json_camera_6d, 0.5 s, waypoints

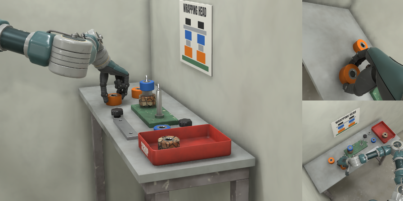R -126 -13 1691, 3 97 26, 68 -21 70, 47, tips 15 13 125, 24 75 125, 6 76 125, -10 40 64, -21 39 58. Base. Camera 455, -3 -96 -26
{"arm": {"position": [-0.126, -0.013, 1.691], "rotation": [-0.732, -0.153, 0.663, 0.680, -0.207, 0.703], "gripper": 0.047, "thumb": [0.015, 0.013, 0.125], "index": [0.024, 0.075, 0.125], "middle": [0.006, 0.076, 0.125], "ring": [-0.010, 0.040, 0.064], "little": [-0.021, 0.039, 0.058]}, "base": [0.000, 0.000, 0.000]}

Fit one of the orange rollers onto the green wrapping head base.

{"arm": {"position": [-0.099, -0.082, 1.631], "rotation": [-0.732, -0.153, 0.663, 0.680, -0.208, 0.703], "gripper": 0.031, "thumb": [0.016, 0.032, 0.122], "index": [0.023, 0.066, 0.124], "middle": [0.006, 0.066, 0.123], "ring": [-0.010, 0.040, 0.059], "little": [-0.021, 0.039, 0.055]}, "base": [0.000, 0.000, 0.000]}
